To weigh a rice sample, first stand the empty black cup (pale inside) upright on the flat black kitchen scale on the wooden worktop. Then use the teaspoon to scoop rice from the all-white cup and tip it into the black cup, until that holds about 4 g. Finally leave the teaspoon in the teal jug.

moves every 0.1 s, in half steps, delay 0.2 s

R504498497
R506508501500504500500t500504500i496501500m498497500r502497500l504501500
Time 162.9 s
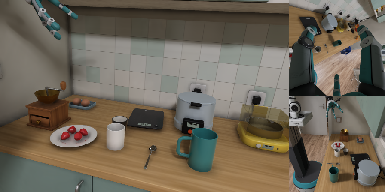C518 R439488417583555513518497402158t500410647i585472647m553573647r447573647l415472647e396393328

R509522506498508502500t500507500i493502500m496494500r504494500l507502500
R517544517499514504500t500510500i491503500m494492500r506492500l509503500
R523566528499522506500t500510500i490503500m494492500r506492500l510503500
R529582535499528508500t500509500i490503500m494492500r506492500l510503500
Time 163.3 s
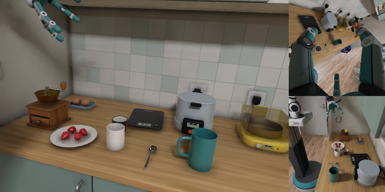C518 R441493419583556508512496401150t500417647i579474647m549567647r451567647l422474647e395394335

R532588539499532508500t500506500i490504500m494491500r506491500l510504500
R532592539501532506500t500505500i490504500m494491500r506491500l510504500
R530592539505530505500t500505500i490504500m494491500r506491500l510504500
R529592537509530504500t500507500i490503500m493491500r507491500l510503500
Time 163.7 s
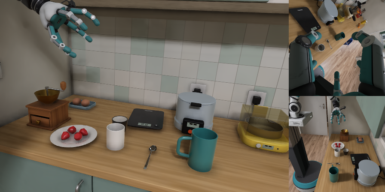C518 R447512427579560489489496401126t500427647i566479647m541556647r459556647l434479647e397404360

R531590535509532506500t500507500i489503500m493491500r507491500l511503500
R531590537511530506500t500508500i489503500m493491500r507491500l511503500
R529590537513530504500t500508500i490503500m494492500r506492500l510503500
R529592537513530502500t500509500i496501500m497496500r503496500l504501500
